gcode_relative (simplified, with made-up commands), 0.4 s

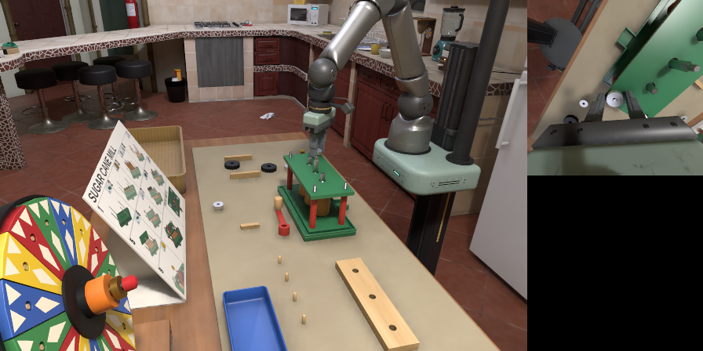R 466 188 154, 0 0 -100, 74 67 0, 37. Base. Camera 854 1173 592, -20 -87 -45, -98 22 1

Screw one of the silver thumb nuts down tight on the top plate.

G91 G1 X0.7 Y-0.3 Z0.2 A0.0 B0.0 C34.2 S31.1
